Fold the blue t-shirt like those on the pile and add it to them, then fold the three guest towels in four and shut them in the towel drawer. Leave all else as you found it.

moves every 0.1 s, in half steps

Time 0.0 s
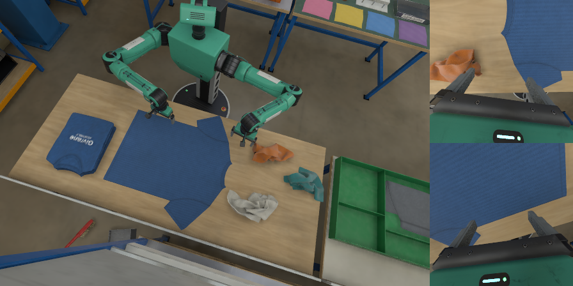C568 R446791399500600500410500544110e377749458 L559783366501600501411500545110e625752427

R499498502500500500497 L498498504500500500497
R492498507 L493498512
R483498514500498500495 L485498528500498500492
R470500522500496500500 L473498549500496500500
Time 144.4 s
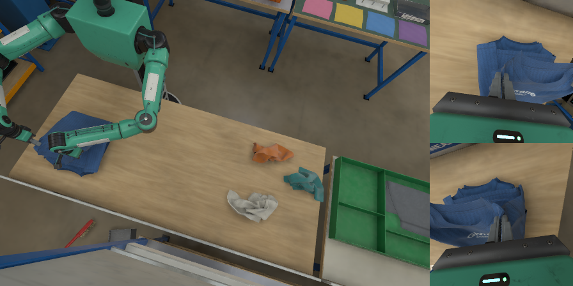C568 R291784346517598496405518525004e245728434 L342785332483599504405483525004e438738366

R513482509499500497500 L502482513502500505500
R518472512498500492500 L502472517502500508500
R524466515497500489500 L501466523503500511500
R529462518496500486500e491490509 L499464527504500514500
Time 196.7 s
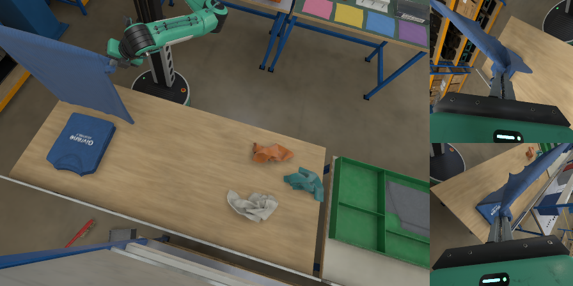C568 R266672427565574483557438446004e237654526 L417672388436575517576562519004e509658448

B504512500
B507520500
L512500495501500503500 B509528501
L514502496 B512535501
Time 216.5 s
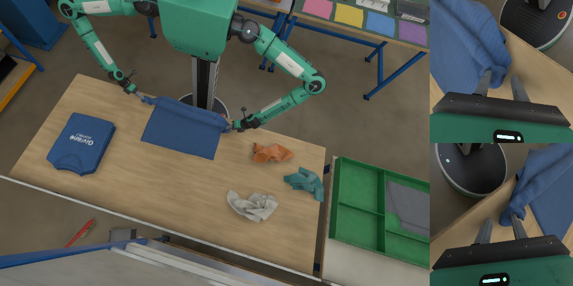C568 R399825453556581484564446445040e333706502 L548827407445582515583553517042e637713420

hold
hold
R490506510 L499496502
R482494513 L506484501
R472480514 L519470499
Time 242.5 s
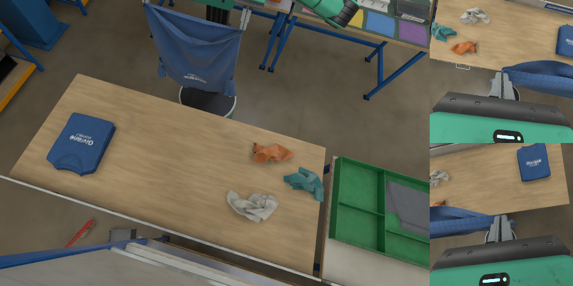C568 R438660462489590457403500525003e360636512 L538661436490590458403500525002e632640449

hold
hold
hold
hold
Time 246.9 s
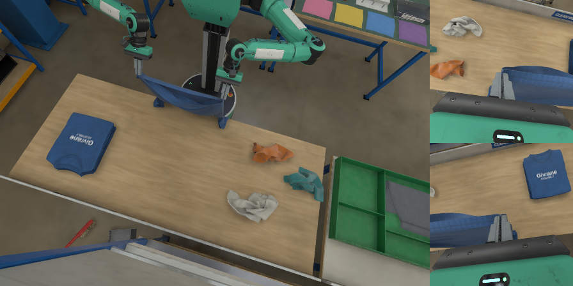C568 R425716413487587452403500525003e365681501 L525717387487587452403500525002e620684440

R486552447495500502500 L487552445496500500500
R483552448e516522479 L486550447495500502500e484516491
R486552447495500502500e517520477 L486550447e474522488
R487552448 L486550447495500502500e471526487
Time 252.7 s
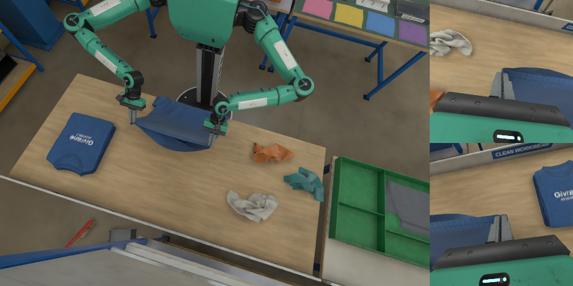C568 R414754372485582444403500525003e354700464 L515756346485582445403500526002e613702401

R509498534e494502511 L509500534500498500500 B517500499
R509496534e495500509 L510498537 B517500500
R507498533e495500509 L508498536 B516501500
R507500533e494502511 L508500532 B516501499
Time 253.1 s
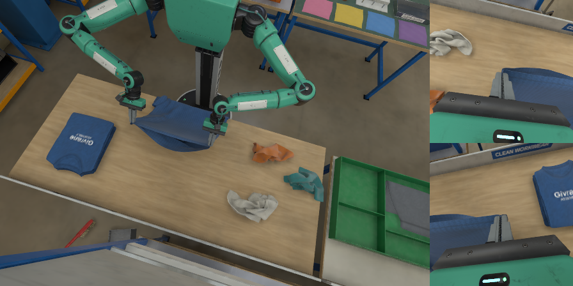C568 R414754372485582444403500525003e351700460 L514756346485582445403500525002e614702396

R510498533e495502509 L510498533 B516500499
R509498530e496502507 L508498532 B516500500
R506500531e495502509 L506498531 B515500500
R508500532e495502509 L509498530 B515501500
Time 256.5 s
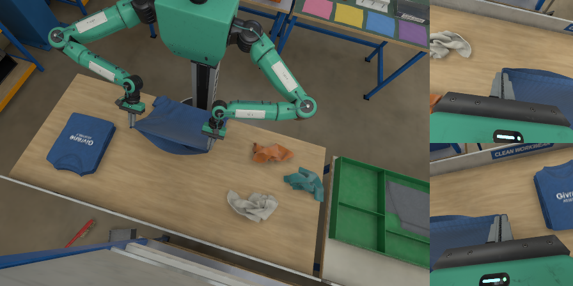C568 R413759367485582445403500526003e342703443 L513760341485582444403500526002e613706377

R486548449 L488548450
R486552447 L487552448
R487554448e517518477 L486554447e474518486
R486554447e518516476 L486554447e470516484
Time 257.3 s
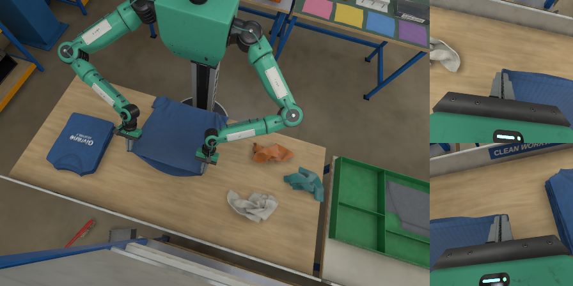C568 R407784343485582445403500526003e350713433 L507785317485582445403500526002e602715371

R485556448500500500500e527520471 L487556448500498500500
R485556448 L487556448503498499500
R486556449503500499500 L486556449503500499500
R488558450 L486556449502500501500
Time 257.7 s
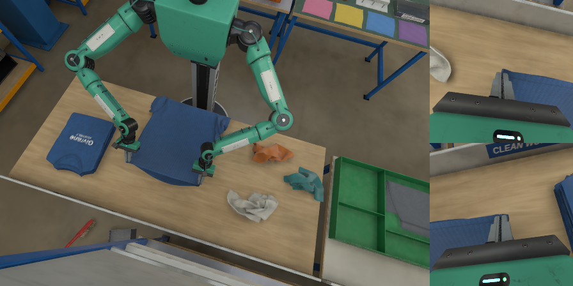C568 R404797331485583446403500526003e356718427 L504798305486583446403500525002e593720369

R488558450503500499500 L488558450503500499500
R487556452 L487556452503500499500
R485556451503500499500 L487556452e437520486
R485556451 L487556452503500499500
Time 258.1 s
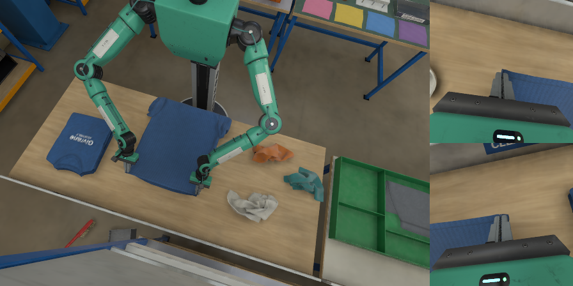C568 R401811320486584448403500526003e366724420 L501812294487584448403500525002e581725366

R487552452505500498500 L487552452505500498500
R490548460508500498500e560516455 L488548459508500498500
R492536468508500498500 L490536467508500498500
R494524478505500498500 L494524477507500499500
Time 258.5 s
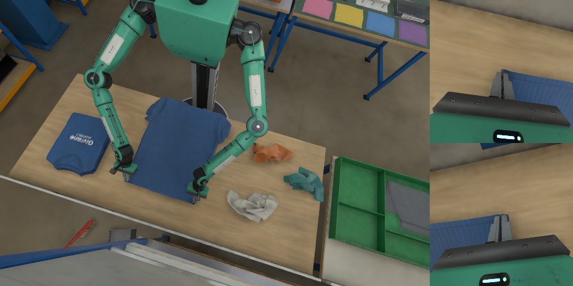C568 R398822310488587453403500525003e377727412 L499823284488587453403500525002e567729365

R497510489503500499500 L499510490
L500500500
hold
hold
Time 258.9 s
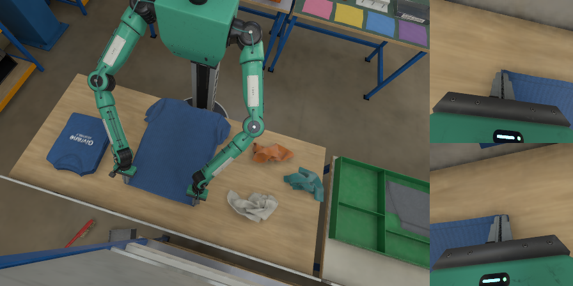C568 R398823309488588454403500525003e380728411 L498825283488588454403499525002e564730364

hold
hold
hold
L498498504501500498500
hold
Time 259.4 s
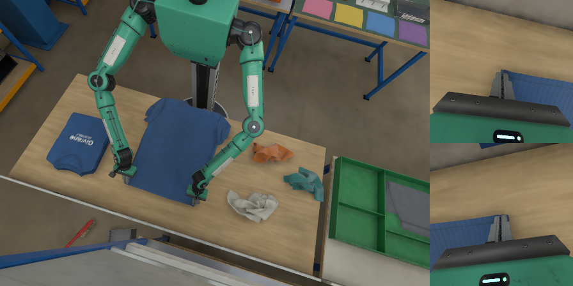C568 R398823309488588454403500525003e380728411 L498825283488588454403500525002e564730364

hold
hold
hold
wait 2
R500500500 L500500500
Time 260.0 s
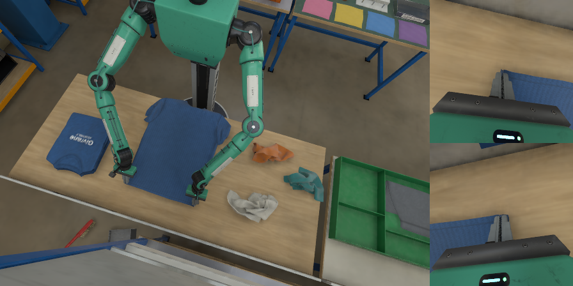C568 R398823309488588454403500525003e380728411 L498825283488588455403500525002e563730364

R499504497 L501504498
R498508495 L500510496503500499500
R499510493 L499514493505500498500
R499508493 L497510494
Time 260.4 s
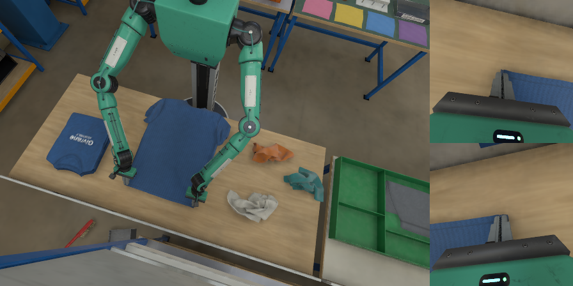C568 R398826307488588454403500525003e383730410 L498827281489589457403500525002e559731365

R499504497 L500506496503500499519
R500498500 L504500497
L509498500500500500517
R501496503 L511496501
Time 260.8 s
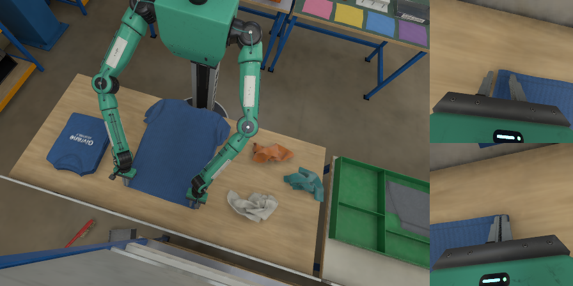C568 R398826306488588454403500525003e384730409 L499829280489590458403500525034e557732365

L508498502
L505498503
L503494504
L502478505
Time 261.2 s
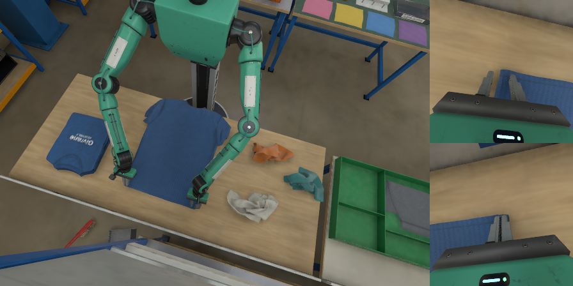C568 R398826306488588454403500525003e384730409 L500828280489590458403500525034e558732365

L504460509503500499504e517478489
L508442518507500499500e531466485
L508428527510500499506
L505428546512504495500
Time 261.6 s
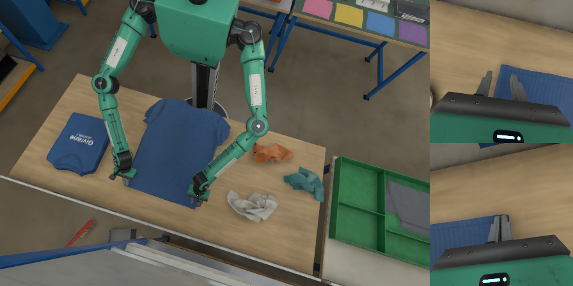C568 R398826306488588454403500525003e384730409 L501815284490592463403500526040e567725362

L501434566513508493503
L491446579513510493500
L480458587513510493500e521476495
L471470591513510493500
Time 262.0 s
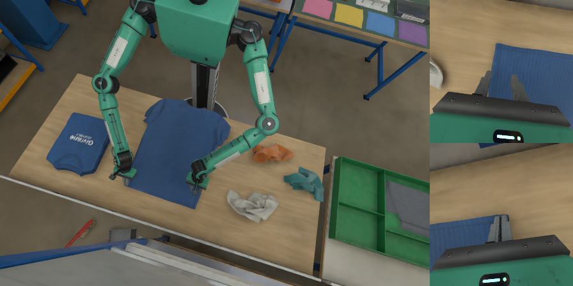C568 R398826306488588454403500525003e384730409 L498805301492596471406502533041e577718362

L468474592513508493500
L466478593512508495503
L466482593512510495500
L465488595510510494500e485496494
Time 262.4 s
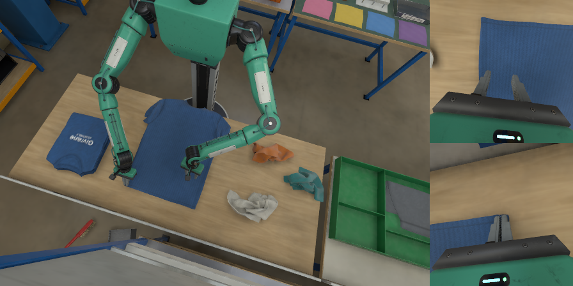C568 R398826306488588454403500525003e384730409 L492800318494598479408503538044e578717361

L465492595510512494500
L465494595510516494500
L466496593509518496500
L464498592509520496500
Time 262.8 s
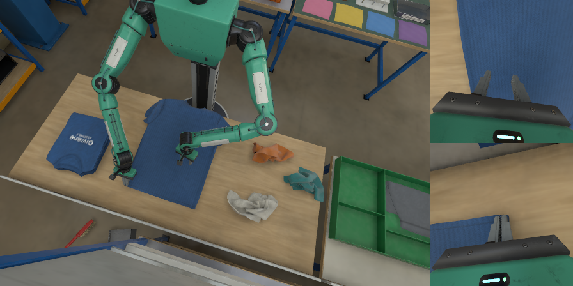C568 R398826306488588454403500525003e384730409 L483799340496599487413503550044e575717361

L461498593509522496500
L461496593509522496500e462506495
L460496590507522495500e457506495
R501498503 L461496588507520495500e454510496
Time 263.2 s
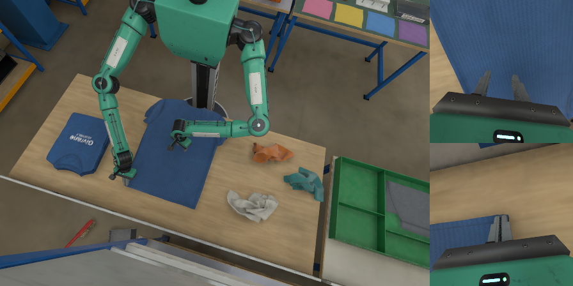C568 R398826306488588454403500525003e385730409 L474798360498600493423503564044e567719360

L461500588509520496500e451514498
L462498582506520497500
L464498576506518497500
L472498560506514497500
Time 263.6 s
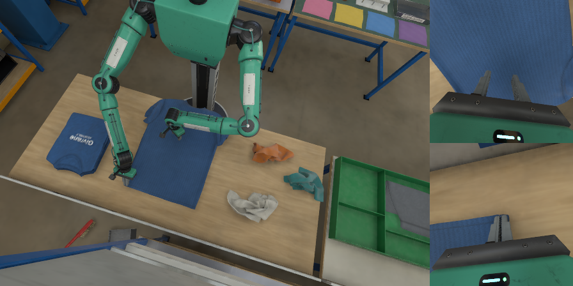C568 R397826306488588454403500525003e385730409 L466798377500600499433501574044e557722360

L478500545505510498500
L489500524
hold
hold
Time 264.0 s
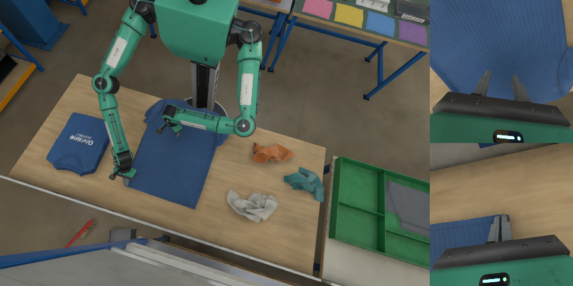C568 R397826306488588454403500525003e385730409 L464798381500600500435500576044e553724360

hold
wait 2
R503496504
hold
R501496503
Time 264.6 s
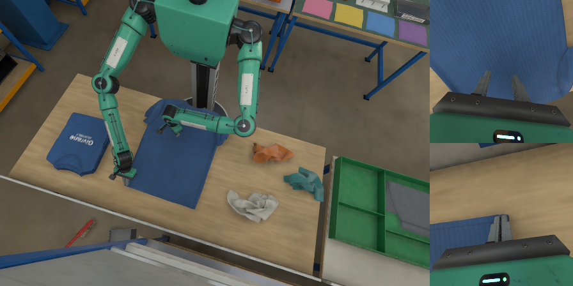C568 R398826306488588454403500525003e384730409 L464798381500600500435500576044e553724360

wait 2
R501496503
R498496504 B500499501
R497496505 B500499502
R494498506500502500500 B499499504
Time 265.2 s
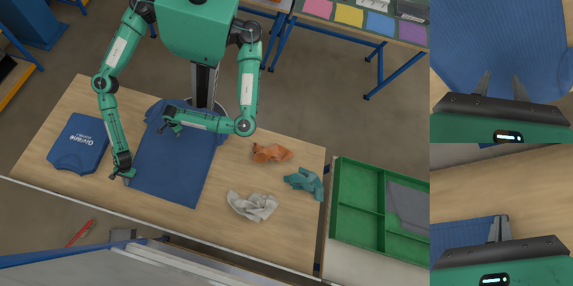C568 R397826306488588454403500525003e384730409 L464798381500600500435500576044e553724361

R494498506 B499498505
R493496508500502500500 B499497506
R489496508500502500500 B499496507
R486498509500504500500 B498496508
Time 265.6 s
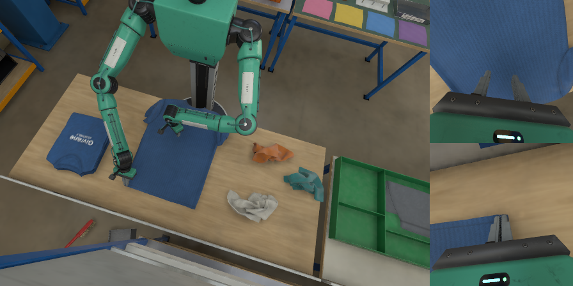C568 R397826306489588455403500525003e383730409 L465798381500600500433500575044e554724362

R485498510500504500500 B498496509
R483498511499504502500 B498495510
R483498511499506502500 B498494512
R482498513500506500500 B497494513
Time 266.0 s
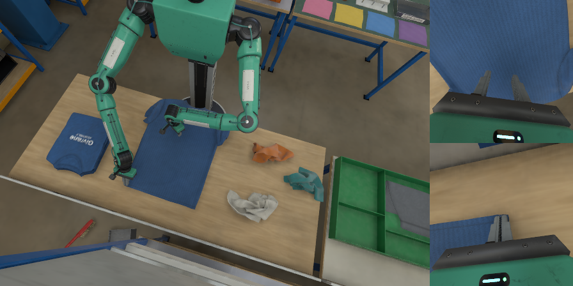C568 R398826306488588454403500526003e381730408 L467798381500600500431500572044e556724366

R477498513500506500500 B497494513
R475498516500506500500e492496502 B497493514
R475496516500506500500 B497492516
R474496515500506500500 B497492517
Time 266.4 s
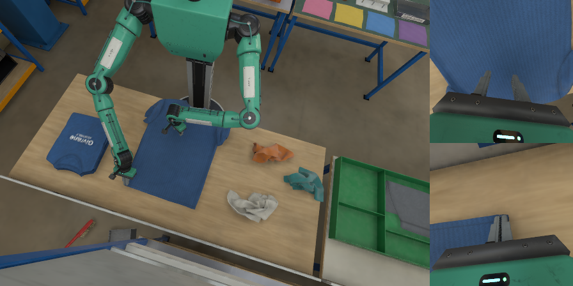C568 R397826307488588454403500526003e378729407 L469798382500600500428500569044e559723371

R471498516500506500500 B497492517
R471498516500508500500 B497491518
R470498518500508500500 B496490519
R470498518500508500500 B496490520
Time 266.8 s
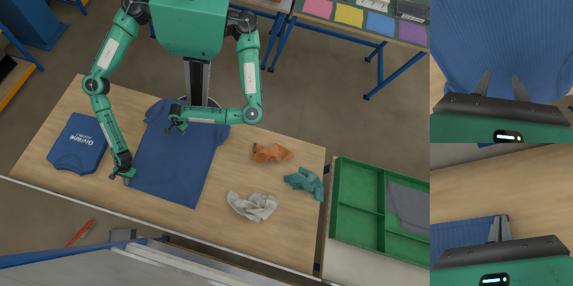C568 R397826307488588455403500526003e375729406 L471798383500600500424500565044e561723377

R467498519500508500500 B496490521
R464498519500508500500 B496490521
R466498520500508500500 B496490521
R464498519500510500500e482494508 B496490522
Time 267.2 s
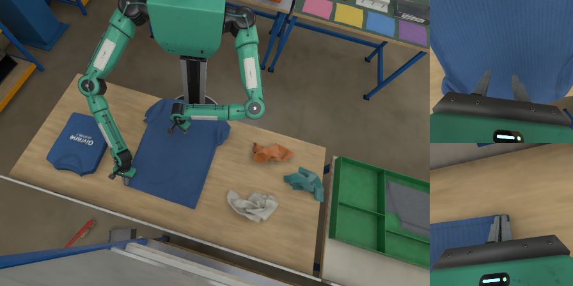C568 R397826307488588455403500526003e371729404 L474798385500600500420500560044e564723384

R464498519500510500500 B496489523
R462496520500510500500 B496488523
R461498522500510500500 B496488524
R459498521500510500500 B495489524
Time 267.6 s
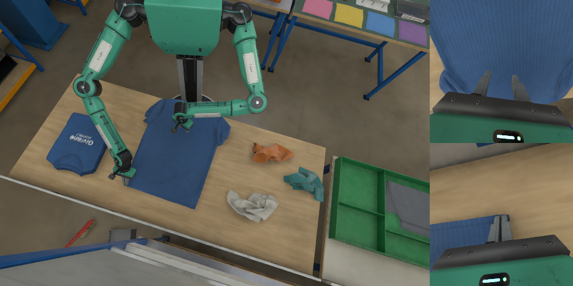C568 R397826307488588455403500526003e366727401 L476798386500600500416500555044e567724392

R461498522500510500500 B495489524
R463496523499510502500 B495488525
R461496522500510500500 B496488525
R461498522500510500500e481494510 B496488525
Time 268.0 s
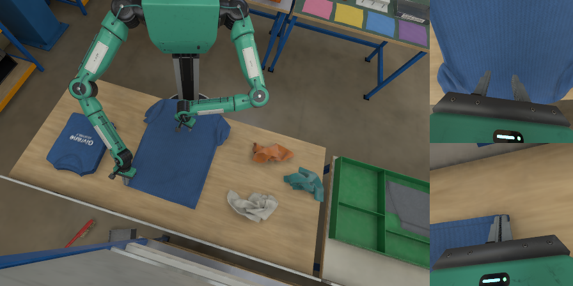C568 R397826307488588454403500526003e362727398 L479798389500600500412500548044e569724401

R459500521500510500500e481492510 B495488525
R462498520500508500500 B495488525
R460498524500510500500 B495488525
R461496522500510500500 B495488525
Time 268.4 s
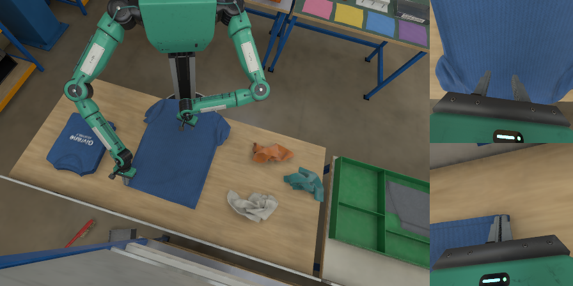C568 R397826307488588454403500526003e359725394 L482798391500600500409500540044e571723410

R461498522500510500500 B495488524
R461498522502510501500 B496488524
R461498522502510501500 B496488524
R462498520500510500500 B496488524
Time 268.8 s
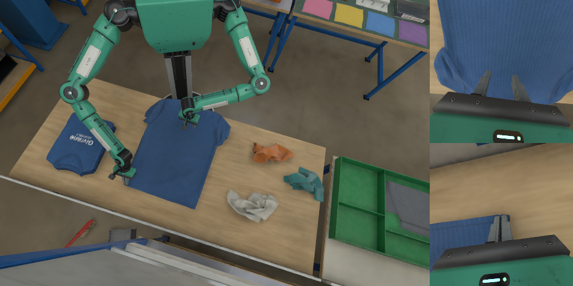C568 R396826307488589455403500526003e355724391 L484798393500600500406500534044e571723419

R464498521500510500500 B496489523
R464496519499508502500 B495489522
R464496519499508502500e482492508 B495489522
R465498522500508500500e483492507 B496490522
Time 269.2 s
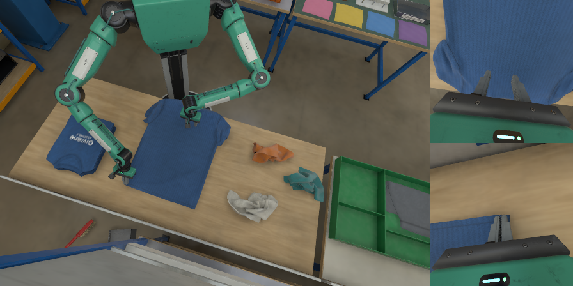C568 R396826307488588455403500526003e352723387 L486798396500600500404500528044e572723428

R464498519500510500500 B496490521
R468500517500508500500 B496490520
R468498517500508500500 B497490520
R470496518500508500500 B497491519
